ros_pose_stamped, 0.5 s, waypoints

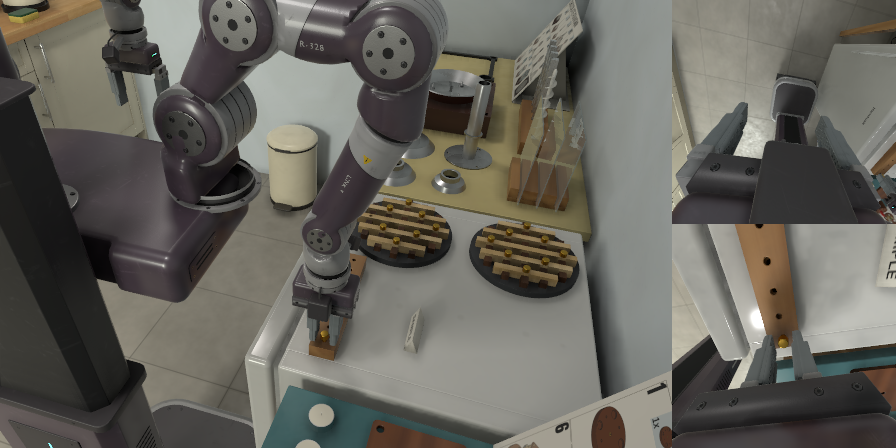R 49 -360 49, -1 1 -100, 0 -100 -1, 24. L 386 147 231, 0 0 -100, 0 -100 0, 94. Base. Camera -475 -504 704, 76 19 -62, 27 -96 3
right_pose: {position: {x: 0.0487, y: -0.3600, z: 0.0487}, orientation: {x: -1.000, y: -0.002, z: 0.005, w: 0.003}}
right_gripper: {position: 0.0238}
left_pose: {position: {x: 0.3865, y: 0.1468, z: 0.2315}, orientation: {x: -1.000, y: 0.000, z: 0.000, w: 0.000}}
left_gripper: {position: 0.0940}
base: {forward: 0.0000, left: 0.0000, turn_left: 0.000}

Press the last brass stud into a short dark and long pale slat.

right_pose: {position: {x: 0.0485, y: -0.3597, z: 0.0485}, orientation: {x: -1.000, y: -0.002, z: 0.003, w: -0.001}}
right_gripper: {position: 0.0000}
left_pose: {position: {x: 0.3866, y: 0.1469, z: 0.2314}, orientation: {x: -1.000, y: 0.000, z: 0.000, w: 0.000}}
base: {forward: -0.0001, left: -0.0001, turn_left: 0.000}
